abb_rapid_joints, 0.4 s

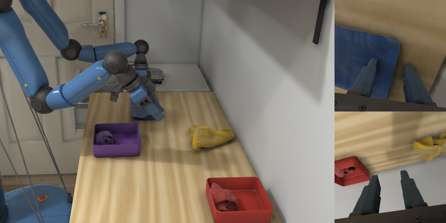R joints 25 19 110 15 -93 -14, 599 -397 993, 62 -1 -78, 8 100 5, 37. L joints 5 25 72 12 -98 -5, 582 215 799, 0 -22 -98, 2 98 -22, 47. Torso joints 666. Base. Camera 453 -1630 1590, 13 89 -43, 99 -12 3
T_ROB_R: MoveAbsJ [25.2,18.6,110.3,14.9,-93.0,-14.0], vmax, fine, tool0;
T_ROB_R: g_MoveTo 36.7;
T_ROB_L: MoveAbsJ [5.4,24.8,71.9,12.5,-98.0,-4.8], vmax, fine, tool0;
T_ROB_L: g_MoveTo 46.6;
Set_torso [666.1];
Set_base [0.0,0.0,0.0];

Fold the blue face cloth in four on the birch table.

T_ROB_R: MoveAbsJ [25.3,18.7,110.1,14.9,-93.0,-14.1], vmax, fine, tool0;
T_ROB_L: MoveAbsJ [5.1,24.6,71.7,13.1,-97.4,-4.5], vmax, fine, tool0;
T_ROB_L: g_MoveTo 28.7;
Set_base [0.1,0.2,0.0];
